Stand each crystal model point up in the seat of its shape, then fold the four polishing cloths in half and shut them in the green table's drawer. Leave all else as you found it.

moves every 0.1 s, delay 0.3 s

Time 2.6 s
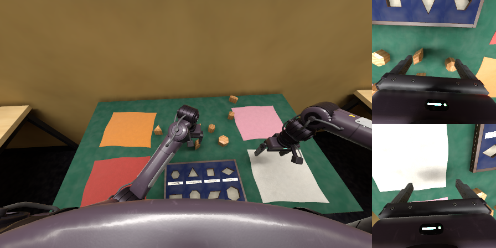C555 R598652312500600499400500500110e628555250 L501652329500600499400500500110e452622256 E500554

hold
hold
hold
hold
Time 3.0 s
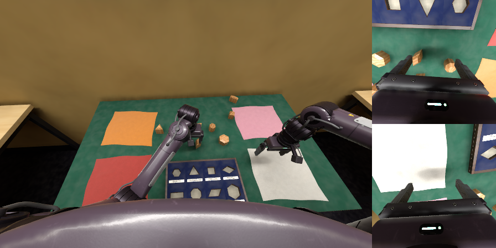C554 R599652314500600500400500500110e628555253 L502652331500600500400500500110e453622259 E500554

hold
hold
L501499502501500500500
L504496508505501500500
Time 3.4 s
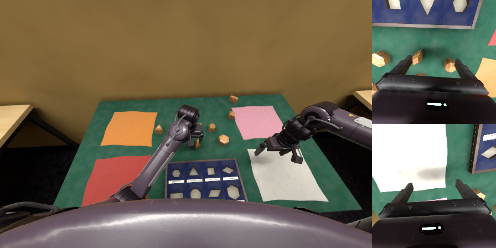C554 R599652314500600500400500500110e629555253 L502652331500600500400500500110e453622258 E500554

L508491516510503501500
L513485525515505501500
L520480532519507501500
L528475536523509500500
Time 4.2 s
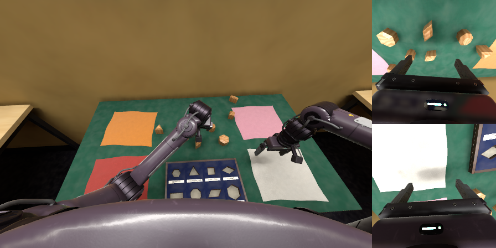C554 R599652314500600500400500500110e628555252 L514642348501594535401496513110e450619269 E500554

L553481504519526493500e485471538
L545494493512528495500e486469535
L533508484505528498500e486467533
L516522480498526502500e486463531
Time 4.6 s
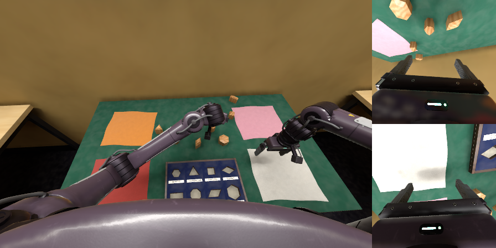C554 R599652314500600500400500500110e628555252 L536630358522574564408493540110e445611283 E500554

L495532479492522506500e486461527
L474538481487517510500e486459524
L454539485483511513500e487459521
L439534489481505516500e488459517
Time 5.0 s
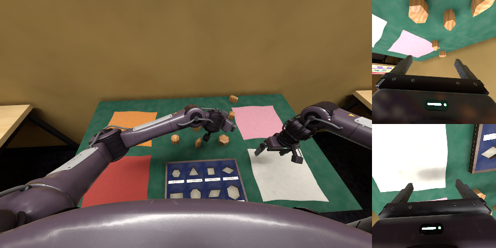C554 R599652314500600500400500500110e628555252 L548636351546571554431491572110e439596297 E500554

L429526493480499517500e489462513
L425517495481494517500e490464510
L427509496483491517500e494467508
L433501497485489516500e497469506
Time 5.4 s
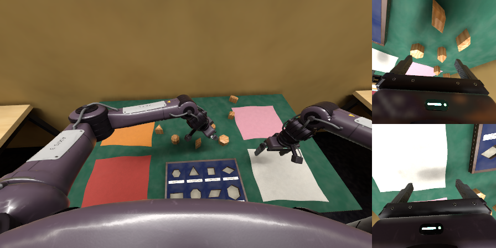C554 R599652314500600500400500500110e628555252 L527652346535590528442497581110e432578306 E500554

L442496497488488513500e497475504
L454494497491490510500e497481502
L467495497493492508500e499489500
L480496498496495505500e504494502
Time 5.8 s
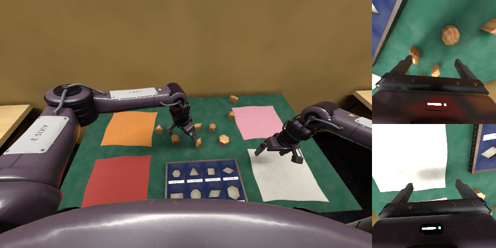C554 R599652314500600500400500500110e629555252 L497655345510599508431501572110e427563309 E500554

L492498498
hold
hold
hold
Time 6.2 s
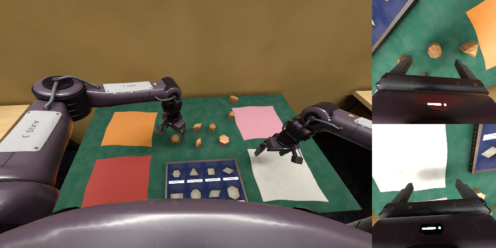C554 R599653314500600500400500500110e629555252 L485653345500600500424500565110e425557310 E500554

hold
hold
L498499498
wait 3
L499503499500501500497
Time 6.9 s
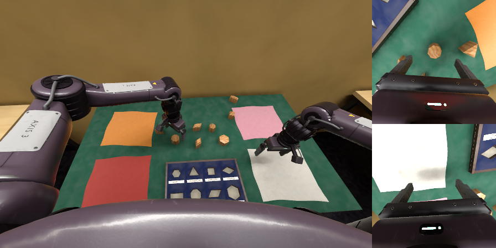C554 R599652314500600500400500500110e629555252 L484653344500600500424500565110e425557310 E500554

L499507499500503500477
L499512499500505500500
L498517499500507500463
L498521498500507500500
L499523498500505500470
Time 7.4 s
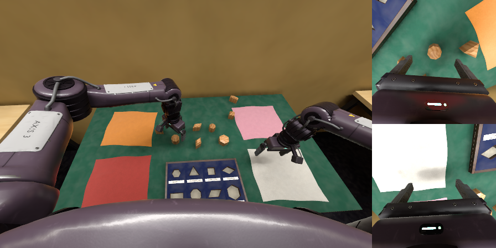C554 R599652314500600500400500500110e629555252 L485655345500600500426500567110e425558310 E500554

L499523498500503500500
L499522499500502499500
L499517499
L499511499
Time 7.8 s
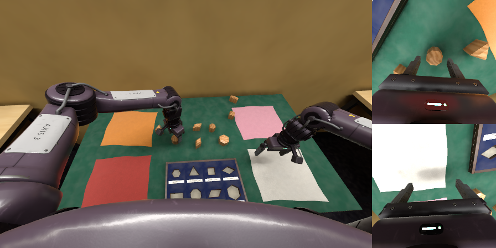C554 R599652314500600500400500500110e629555252 L484665344500600500432500574067e427562310 E500554

L499505499
L499501499
hold
hold
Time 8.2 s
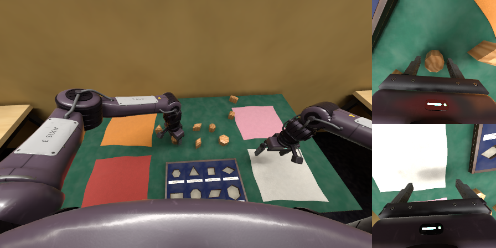C554 R599652314500600500400500500110e629555252 L484672344500600499433501574067e429567309 E500554

L499499499500500500495
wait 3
L499499499500500500495
hold
L499499499501500500495
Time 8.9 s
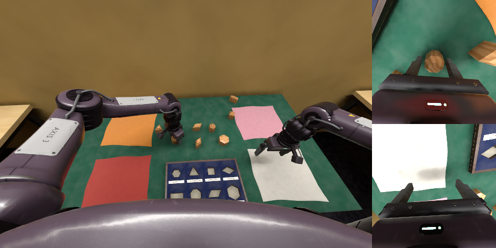C554 R599652314500600500400500500110e629555252 L484672344500600499433501574062e429567309 E500554

hold
L499499499500500500495
hold
L500500499500500500495
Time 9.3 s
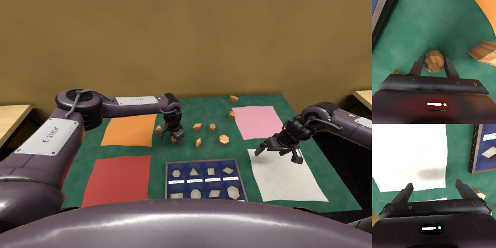C554 R599652314500600500400500500110e629555252 L484672344500600500433500575052e429567309 E500554

hold
L499500499500500500495
hold
L499500499500500500495
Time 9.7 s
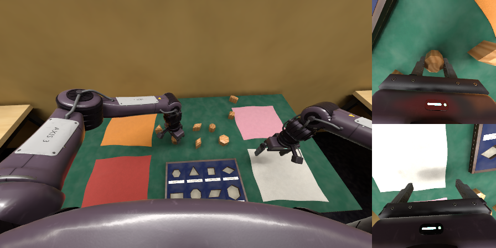C554 R599652314500600500400500500110e629555252 L484672345500600500433500574044e430567309 E500554

hold
L499500499500500500504
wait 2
L499492499
L499483498
L500474495e495484502
L502470488
L506474478500499500500
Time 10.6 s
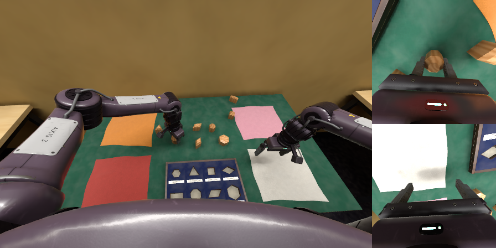C554 R599652314500600500400500500110e629555252 L484670345500600500433500575043e429566309 E500554

L510483468500498500500
L513491461500498500500
L516496456500498500500
L516498454499498500500e506503501
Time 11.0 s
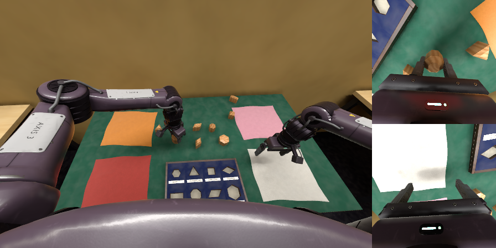C554 R599652314500600500400500500110e629555252 L487659337500600500433500574043e425560310 E500554

L516498454499498500500e511497503
L516498454500498500500e515495504
L516498453500498500500e517501503
L516498453500498500500e520498504
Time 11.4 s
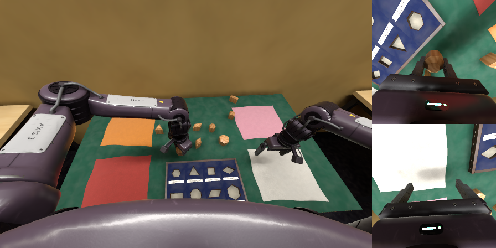C554 R599652314500600500400500500110e629555252 L494657319500600500430500572043e425561309 E500554

L516498454e526496504
L515498454500498500500e528502502
L515498454e529507500
L515500457499498499500e529506499
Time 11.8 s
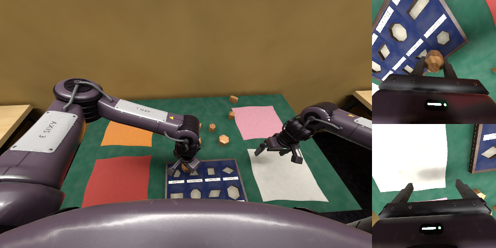C554 R599653314500600500400500500110e629555252 L501657298500600500428500569043e433560311 E500554

L513503462e532499498
L509510472500499500500e526502498
L505515483500499500500e517510496
L501515491e508510497
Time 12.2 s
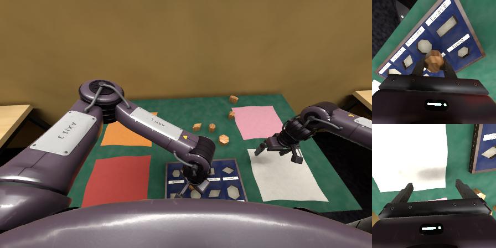C554 R599652314500600500400500500110e628555252 L508657279500600499426501567043e446562312 E500554

L499512497
hold
L499501499
hold
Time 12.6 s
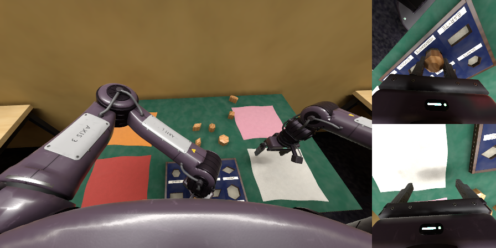C554 R599652314500600500400500500110e628555253 L510663273500600499425500566043e454564310 E500554

hold
L500500499
L500501499
L500502499
L500503499
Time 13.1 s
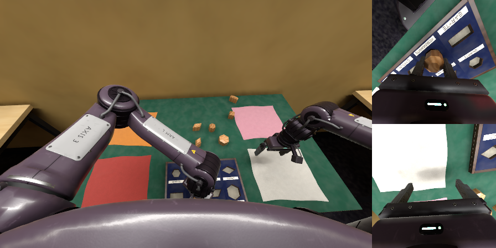C554 R599652314500600500400500500110e628555253 L510664273500600499425500566043e454565310 E500554

L500503499
L499503499
L499504499
L499504499
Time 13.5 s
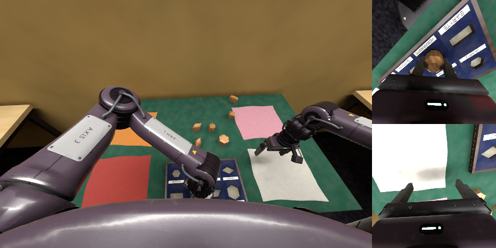C554 R599652314500600500400500500110e628555252 L511665273500600499425500567043e455566310 E500554

L499503499
L499503499
L499503499
L499503499
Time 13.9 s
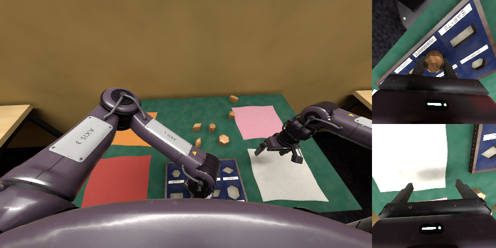C554 R599652314500600500400500500110e628555252 L510667272500600499425500567043e455567310 E500554

L499503499
L499502499
L499499499
hold
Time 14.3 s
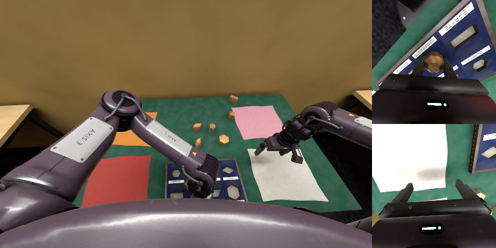C554 R599652314500600500400500500110e628555252 L511668272500600499425500567043e455568310 E500554

hold
hold
hold
hold
L499500499500500500513
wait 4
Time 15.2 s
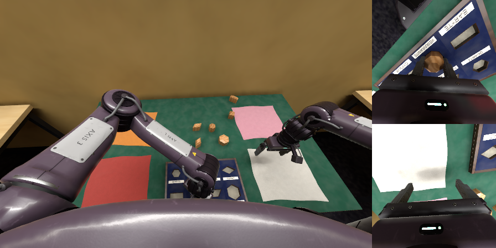C554 R599652314500600500400500500110e628555252 L510668272500600499425500566043e455568309 E500554

hold
hold
L499499500
hold
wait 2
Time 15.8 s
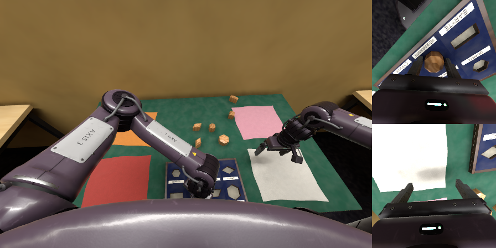C554 R599652314500600500400500500110e628555252 L510668272500600499425500567056e455568309 E500554

L499492499
L499483499
L499472500
L497466502
L493469510500499500500e490473505
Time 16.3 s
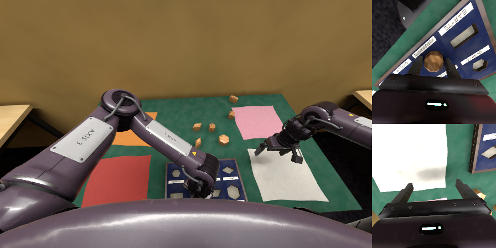C554 R599652314500600500400500500110e628555252 L510667273500600499425500567056e454567310 E500554

L488476519500498501503e487465505
L482486529500498500500e475473503
L478495536500498500500
L475499540500497500500
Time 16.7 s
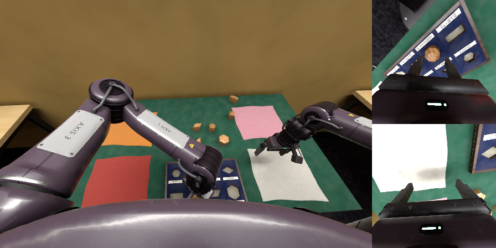C554 R599652314500600500400500500110e628555253 L509654275500600499425500566056e451559312 E500554

L475499541501497500504
L475500540501497500500
L476500540500497500500e473492495
L475500541500497500500e478490495
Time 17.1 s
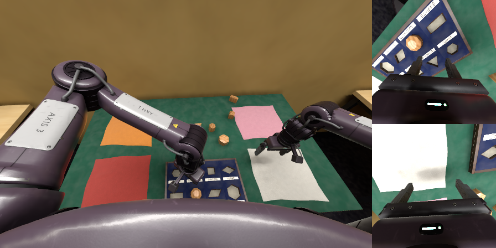C554 R599652314500600500400500500110e628555252 L500650290500600499422500563059e438550312 E500554

L475500541500497500500
L475500541501497500500
L475501540501497500504
L475499541501497500500
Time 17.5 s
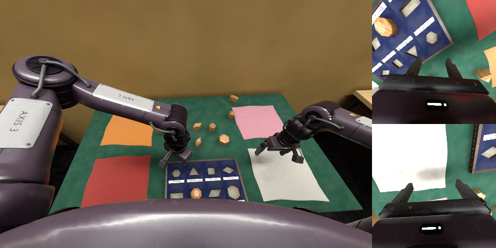C554 R599652314500600500400500500110e629555252 L490651309500600500420500560060e425547310 E500555

L475499541500497500500
L476499541500497500500e499496499
L476500540501497500500
L476500540501498500500
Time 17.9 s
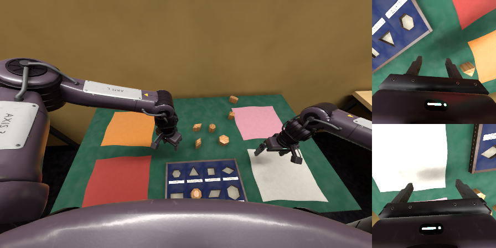C554 R599653314500600500400500500110e629555252 L479652328500600500417500556060e418546308 E500554

L476501538500498500503
L478505534500497500500
L482508528
L489510517501499500500
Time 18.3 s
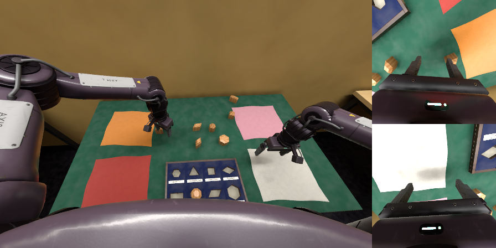C554 R599652314500600500400500500110e629555252 L469651346500600500415500553064e416545307 E500554

L494510508
hold
L498501499
hold
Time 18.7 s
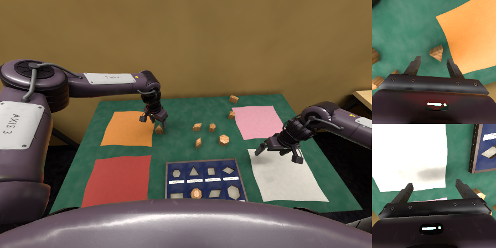C554 R599652314500600500400500500110e629555252 L462654359500600500413500550067e420548308 E500554

hold
L499504499
L500510499500500500497
L500517499e510510504
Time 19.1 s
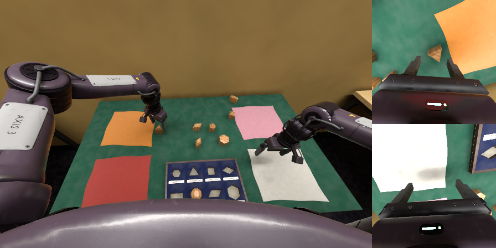C554 R599652314500600500400500500110e629555252 L461656360500600500413500550067e420549309 E500554

L499522499e511512503
L499524498
L499523499
L499518499
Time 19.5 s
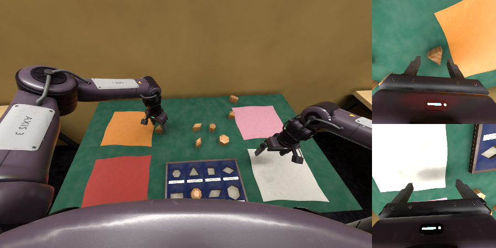C554 R599652314500600500400500500110e629555252 L461662360500600500413500550067e422551309 E500554

L499512499
L499505499
hold
L499499499
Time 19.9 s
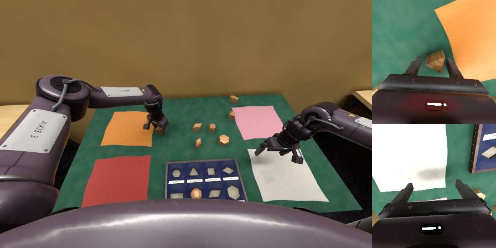C554 R599652314500600500400500500110e629555252 L461671360500600500413500550064e425558310 E500554

hold
L499499499500500500495
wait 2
L499499498500500500495
hold
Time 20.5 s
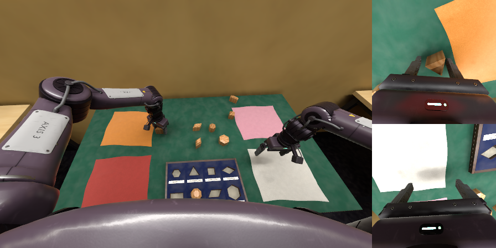C554 R599652314500600500400500500110e629555252 L461672360500600500413500550064e425559310 E500554

L499499499500500500495
hold
L499500499500500500495
hold
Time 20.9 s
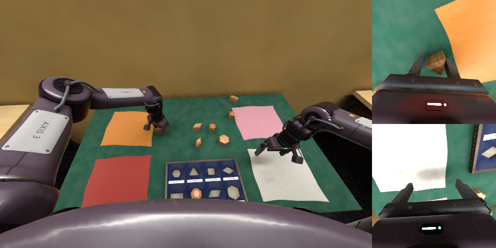C554 R599652314500600500400500500110e629555252 L461672360500600500413500550049e425559310 E500554

L499499498500500500495
hold
L499499499500500500495
hold
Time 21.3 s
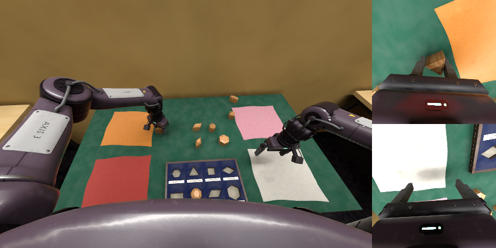C554 R599652314500600500400500500110e629555252 L461672360499600500413500550040e425559310 E500554

L499499499500500499495
L499499499500500499504
hold
hold
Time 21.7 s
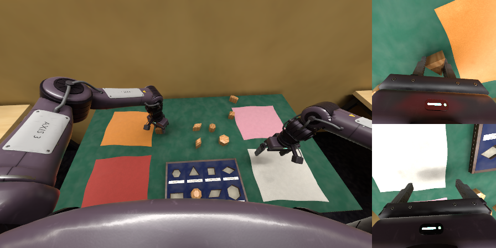C554 R599652314500600500400500500110e629555252 L461672360499600500413500550040e425559310 E500554

L500492498
L500483498
L499472499
L500465497
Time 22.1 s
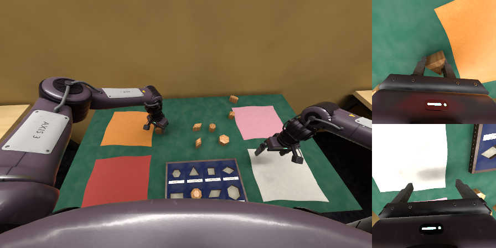C554 R599652314500600500400500500110e629555252 L461672359500600500413500550039e425559310 E500554

L504465492e494478499
L509470486500499500500e496481498
L515480478e497488498
Re499500504 L522490470e501495500
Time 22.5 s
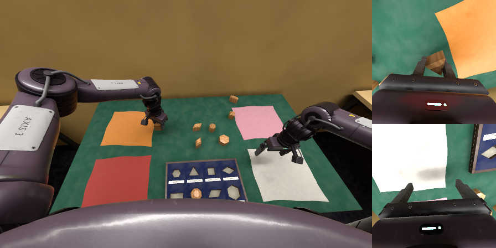C554 R599652314500600500400500500110e629555252 L462659359500600500413500550039e421552309 E500554

L526496465
L527499463500499500500
L528501462
L529499463500499500500
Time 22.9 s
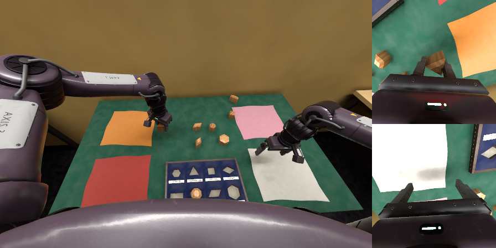C554 R599652314500600500400500500110e629556252 L470651349500600500413500549039e418546308 E500554

L528499463e514504504
Re499501504 L528500463e517503505
L528500463500499500500e520505505
L528499462e522506505
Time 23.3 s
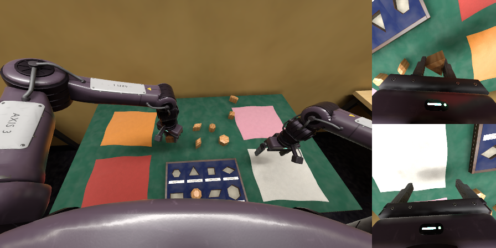C554 R599652314500600500400500500110e629555252 L483652332500600501412499548039e421547309 E500554

L527500462499499500500e522507505
L528500463e526506504
L527502464
L526502466500499499500
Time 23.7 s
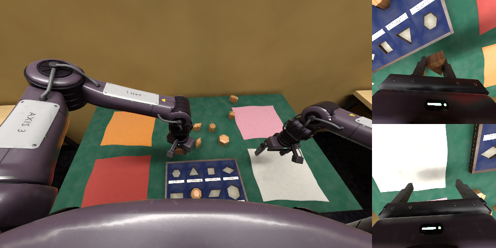C554 R599652314500600500400500500110e629556252 L495652316499600500412499547039e429549311 E500554

L521507472
L514513479
L507519488
L502522495
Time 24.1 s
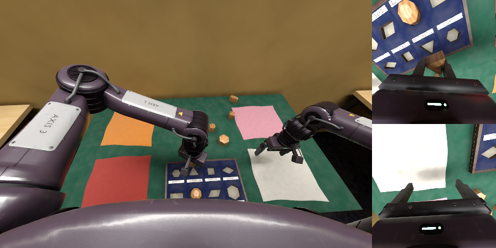C554 R599652314500600500400500500110e628555252 L507653301500600500411500545039e440552312 E500554

L500518498
L499512499e505504499
L499506499
hold
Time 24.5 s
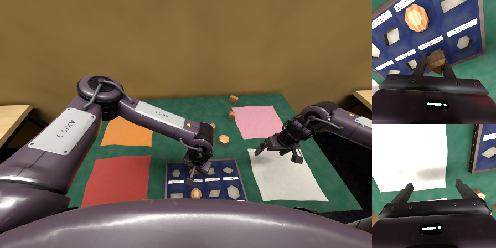C554 R599652314500600500400500500110e628555252 L510662297500600500411500545039e446559312 E500554

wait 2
L499500499
L499502499
L500503499
L500503499
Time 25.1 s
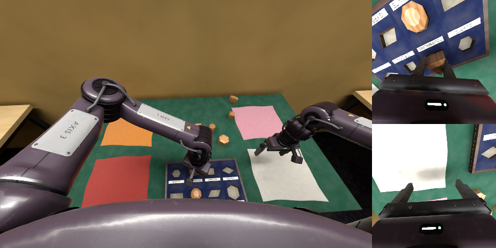C554 R599653314500600500400500500110e628555252 L511665297500600500411500545039e447560312 E500554

L499504499
L499504499
L499504499
L499504499
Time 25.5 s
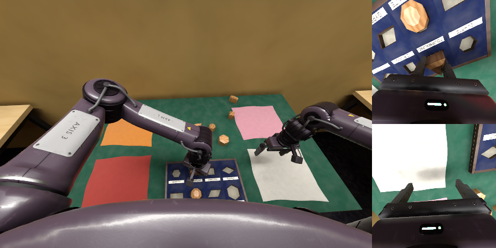C554 R599652314500600500400500500110e628555252 L511666297500600500411500545039e447561311 E500554

L499503499
L499503499
L499503499
L499503499
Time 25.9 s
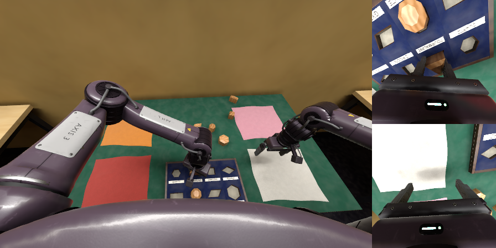C554 R599652314500600500400500500110e628555252 L511668297500600500411500545039e448563311 E500554

hold
L499499499
hold
hold
